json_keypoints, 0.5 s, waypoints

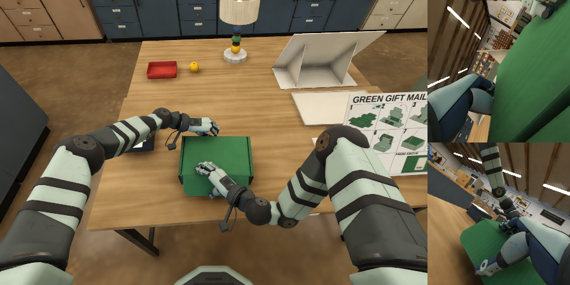R 424 30 67, 34 55 -76, 68 41 60, 81, tips 13 -10 103, 18 89 104, 3 90 105, -11 91 102. L 613 4 68, 19 -45 -87, 3 89 -45, 4, tips 13 -31 105, 18 -47 105, 3 -48 105, -11 -48 102. Base. Head 0 53. Camera 128 0 666, 60 0 -80, 0 -100 0
{"right": {"points": [382.4, -35.7, 158.7, 389.2, 9.7, 37.0, 458.1, 50.7, 97.7], "thumb": [13.4, -9.5, 103.0], "index": [17.8, 89.2, 104.2], "middle": [3.3, 89.8, 105.0], "ring": [-10.7, 91.2, 101.6]}, "left": {"points": [590.4, 57.5, 173.5, 613.4, 14.7, 63.1, 612.7, -6.8, 73.9], "thumb": [12.9, -30.9, 104.7], "index": [18.0, -47.5, 105.4], "middle": [3.1, -47.6, 105.1], "ring": [-10.8, -47.9, 102.5]}, "base": [0.0, 0.0, 0.000], "head": [-0.001, 0.919]}

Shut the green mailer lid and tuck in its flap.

{"right": {"points": [383.1, -36.0, 155.0, 394.2, 11.5, 36.5, 455.5, 48.4, 91.2], "thumb": [10.3, -5.1, 104.0], "index": [17.8, 89.0, 104.7], "middle": [2.6, 85.8, 106.0], "ring": [-11.7, 86.2, 103.6]}, "left": {"points": [591.5, 57.4, 173.2, 614.4, 14.7, 62.7, 613.5, -7.3, 73.7], "thumb": [13.0, -30.5, 103.8], "index": [17.6, -47.5, 104.9], "middle": [3.3, -48.4, 105.2], "ring": [-10.8, -47.8, 102.5]}, "base": [0.3, 0.0, 0.000], "head": [-0.014, 0.920]}
